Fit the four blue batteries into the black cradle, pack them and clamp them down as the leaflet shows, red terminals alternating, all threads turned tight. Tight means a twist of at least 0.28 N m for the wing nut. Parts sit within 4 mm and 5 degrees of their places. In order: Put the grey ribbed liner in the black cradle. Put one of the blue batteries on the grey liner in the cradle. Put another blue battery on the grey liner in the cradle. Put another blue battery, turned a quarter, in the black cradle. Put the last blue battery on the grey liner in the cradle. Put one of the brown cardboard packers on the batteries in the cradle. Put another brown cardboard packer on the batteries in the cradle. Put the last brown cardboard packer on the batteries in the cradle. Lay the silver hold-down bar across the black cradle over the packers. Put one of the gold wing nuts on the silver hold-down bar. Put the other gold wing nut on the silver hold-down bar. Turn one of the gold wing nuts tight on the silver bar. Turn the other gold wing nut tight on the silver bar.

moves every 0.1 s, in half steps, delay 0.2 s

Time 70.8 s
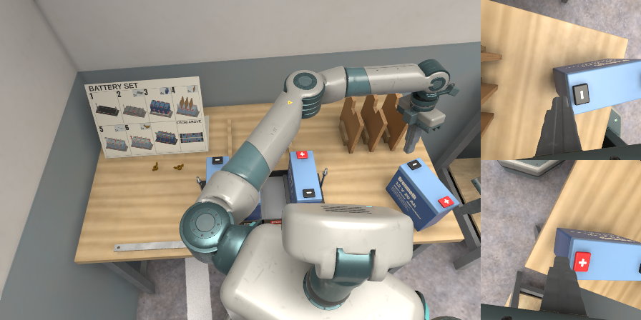C556 R642720344491597521464478591000e685640255 L621719397508597479537477410000e530654399

R496544505 L498544495
R496554507 L500552494e508530494
R494548511 L502548488e513522494
R492534516e498504531 L504534482e510520491
R488514521504500501500e498502525 L507518473497500497500e510518491
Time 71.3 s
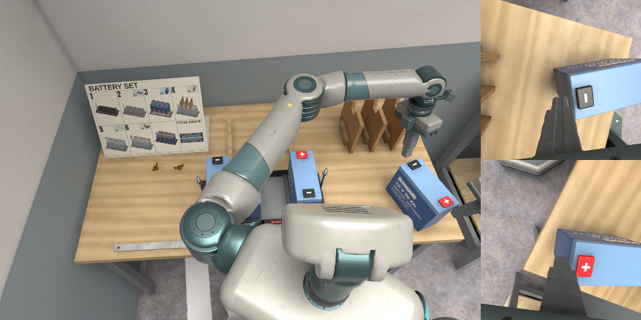C556 R642727345491598520463478590000e686643258 L621726396508597479537477410000e531658399

R487500525508500503500 L510506465493502496500
R486494527512500502500 L511502462491502495500
R484492533514498503500 L516502453489504494500
R484492535514498503500 L517502451489504494500
hold
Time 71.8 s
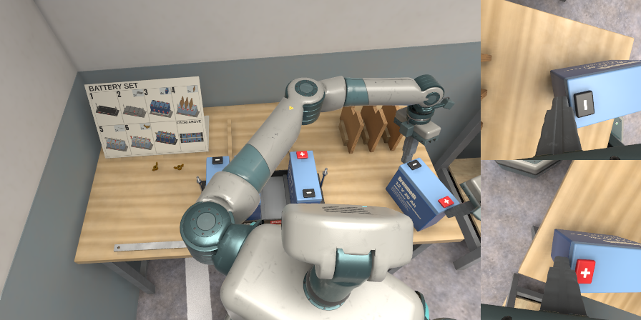C556 R641730347491597522464476590000e686643260 L622730394509597478537476410000e531660399

hold
hold
R483478538518498504500 L519484451486504493500
R482462540521500505500 L521468452482504490500
R480444540 L518448453
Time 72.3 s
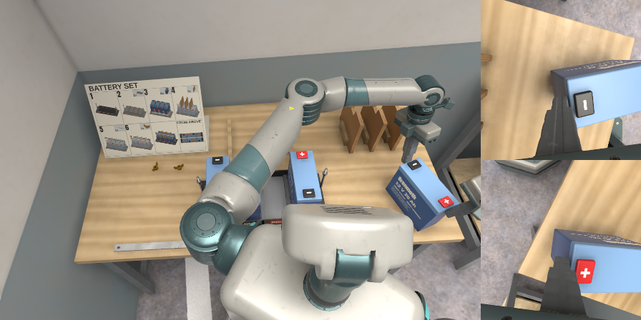C556 R641730347491597521464477590000e685643261 L622730394509597479537477410000e531660399

R474424540 L512428453
R453396537521500505500e497468497 L491398452
R429374535523502506500e494456506 L468378453485506488500
R404370534523504506500e487444525 L445372456484510490500
R390374538521506505500 L433378462484510490500e440454528
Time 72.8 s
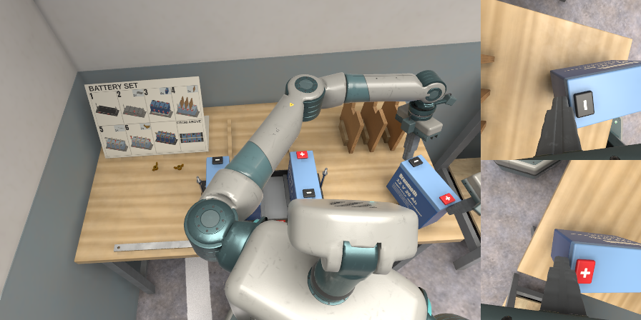C556 R639724348491597521465477591000e685639261 L621724395509597478536476410000e527655402

R384382541521508505500 L427384466484510492500
R382386542521508505500 L424386468484510492500
R383386540521508505500 L423386467484512492500
R381384537521508505500 L421386464484512492500
R379382537521508505500e456420559 L419386466484512492500
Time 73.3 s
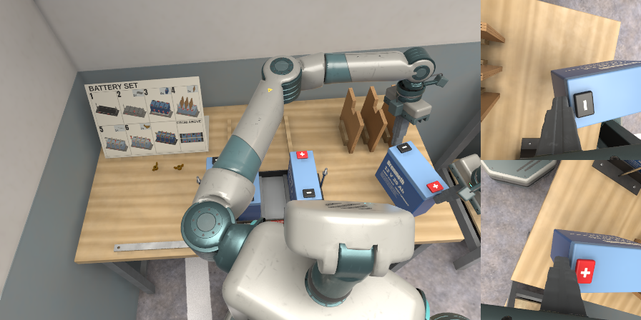C556 R620706349491597522470477592000e680625272 L604705397508597478531477408000e511644408

R379382537521508505500e448416558 L418386468484510492500
R381384539522508503500e442414556 L416386469484510492500
R381386539522508503500e437416554 L416386469484510492500
R379390539522508503500e430418554 L413392470484510492500
R375398537521510505500e424418556 L410400471485512495500e428470505
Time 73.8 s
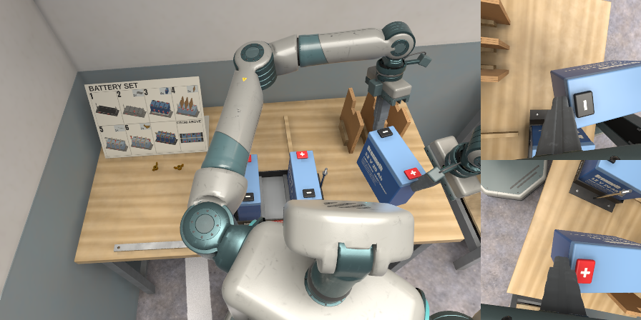C556 R598688350492597522475477594000e668608286 L585688399507597477526476406000e494636411

R369414537521510505500e415422562 L404416471485512495500
R362430537522510503500e405426567 L397432473485512495500
R358446538522510503500e395434572 L393450474485512495500
R357458540520512503500e387438571 L390462475485512495500
R358464538520512505500e380442566 L388470474484514497500
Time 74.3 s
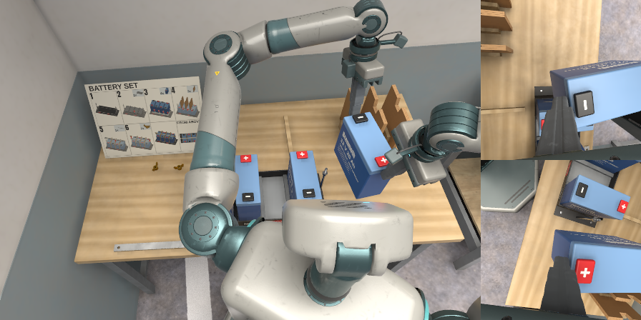C556 R574676352494597522482477596000e649592301 L564676401505597477519476405000e476632413

R358468538520512505500e375446561 L388472474484512497500
R360470536520512503500e371452555 L388476474484512497500
R360474536520512503500e369458550 L388478474484512497500
R362478537522512503500e365464542 L390484475484514499500e405504482
R366486538521512505500e367470537 L390492475485514499500e406502478
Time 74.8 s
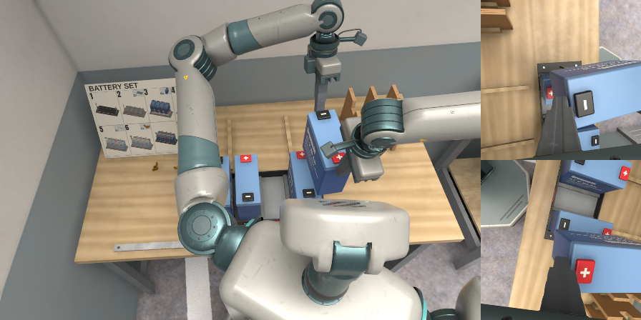C556 R546676354496598522489478597000e622582316 L540675403504597476512476404000e454635412

R373502537520512505500 L397508473485512499500e409514477
R386522537520512503500 L406528472485512499500e416534480
R415548536 L432556470e435550486
R445570536 L458580469e452558492
R476586534520504503500 L482596466483504500500e473558497
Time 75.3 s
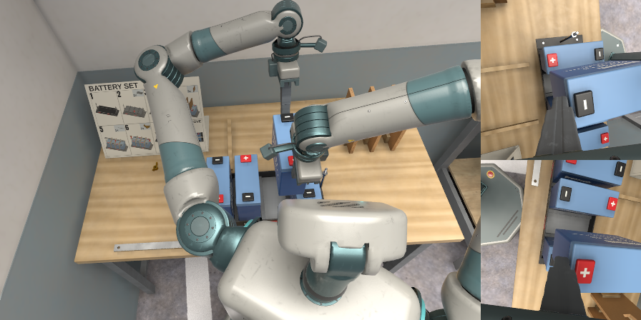C556 R520682355498597522496478597000e595581326 L518681405502597476505476403000e435639407

R493590533 L498602463
R500588532 L503598461
R498578531 L501590460
R498556531521502501500e464532532 L499568460
R497532533e484534533 L501546460
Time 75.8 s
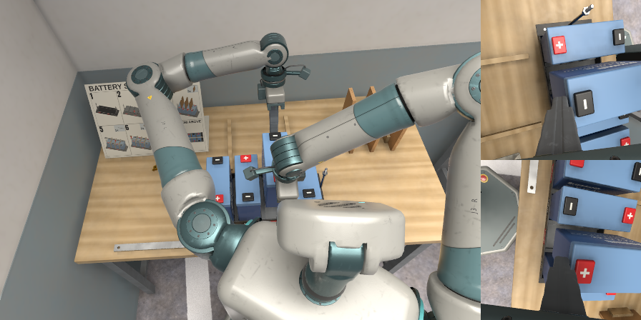C556 R516707356498597523497477597000e584591336 L514705406502597476504476403000e430651406

R499504534e497522520 L503516461
Re502508507 L505496461
hold
hold
hold
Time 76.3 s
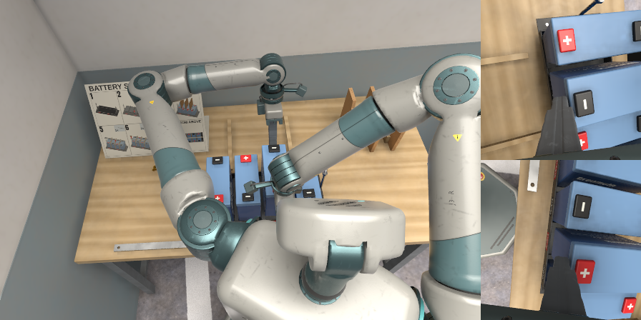C556 R515717355498597523497477597000e582598342 L514717405502597476504476403000e429655406

hold
R502470537520502498500 L504480463484502499500
L504482463482502496500
R503472535518502496500 L504482463482500496500
R503472535 L502484463
